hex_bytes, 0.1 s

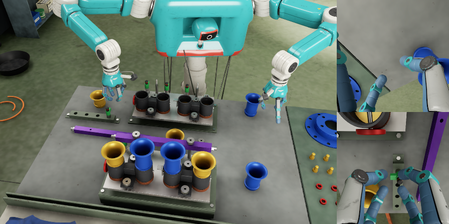R -214 788 920, 0 100 -1, -80 -1 -60, 27, tips 0 -20 123, 20 0 123, 0 20 123, -20 0 123. L 416 805 880, 0 100 1, -100 0 -3, 34, tips 0 24 123, 96 0 109, 0 -23 123, -96 0 109. Base. Camera 916, 0 69 72, 100 0 0

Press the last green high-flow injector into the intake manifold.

7CE8828678077FE810CA0800800800800800800800800800800800800800800800800800800BB0800800800800800800800800800800800800800800800
